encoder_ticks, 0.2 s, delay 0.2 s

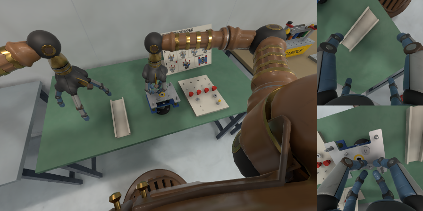R joints 50 88 -96 119 85 -86 41, 590 -191 174, 0 0 -100, 88 47 0, 30, tips 0 -25 179, 26 0 178, 0 25 179, -25 0 178. L joints 48 89 -88 118 -90 92 -112, 593 168 244, 0 0 -100, -100 6 0, 195, tips 0 110 179, 110 0 179, 0 -110 179, -109 0 179. Torso joints 358. Camera 104 -25 770, 52 -20 -83, -35 -94 0
2622,3046,954,3401,3010,1073,2510,30,0,-25,179,26,0,178,0,25,179,-25,0,178,2591,3062,1052,3395,1026,3099,768,195,0,110,179,110,0,179,0,-110,179,-109,0,179,358

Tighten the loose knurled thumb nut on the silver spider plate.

2622,3036,944,3398,2998,1079,2507,30,0,-25,179,26,0,178,-1,25,178,-25,0,178,2591,3063,1052,3396,1026,3099,768,195,0,109,179,109,0,179,0,-110,179,-109,0,180,358
